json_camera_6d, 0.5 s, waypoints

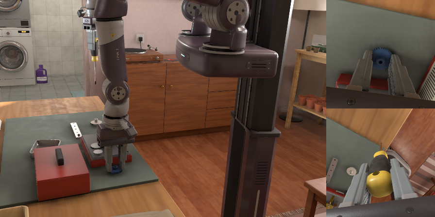R -291 -263 1419, -5 95 31, 47 -25 85, 32. L -136 162 955, -5 95 32, -92 8 -38, 28. Base. Camera 1331, 4 -95 -31
{"right": {"position": [-0.291, -0.263, 1.419], "rotation": [-0.881, -0.189, 0.433, 0.470, -0.253, 0.846], "gripper": 0.032}, "left": {"position": [-0.136, 0.162, 0.955], "rotation": [0.388, 0.311, -0.868, -0.920, 0.078, -0.383], "gripper": 0.028}, "base": [0.000, 0.000, 0.000]}

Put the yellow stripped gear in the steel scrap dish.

{"right": {"position": [-0.291, -0.263, 1.420], "rotation": [-0.881, -0.189, 0.433, 0.469, -0.252, 0.846], "gripper": 0.000}, "left": {"position": [-0.135, 0.144, 0.949], "rotation": [0.388, 0.311, -0.868, -0.920, 0.078, -0.383], "gripper": 0.028}, "base": [0.000, 0.000, 0.000]}
